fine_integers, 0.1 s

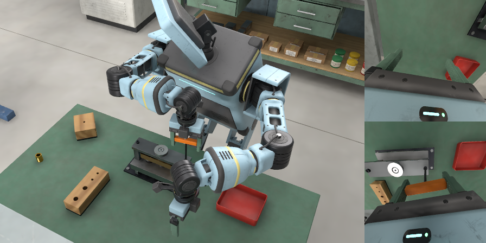R 396 109 233, 0 -1 -100, -32 95 -1, 83. L 619 257 183, 0 -1 -100, -99 -14 0, 110. Base. Camera 1154 623 1212, -60 -42 -69, -57 82 0
39646,10933,23344,5020,-30996,202,8313,61893,25691,18271,23695,-20558,55,11000,0,0,0

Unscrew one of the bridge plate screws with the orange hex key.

39687,10952,23343,11995,-29024,133,7340,61876,25672,18145,23692,-20556,33,11000,2,-4,0
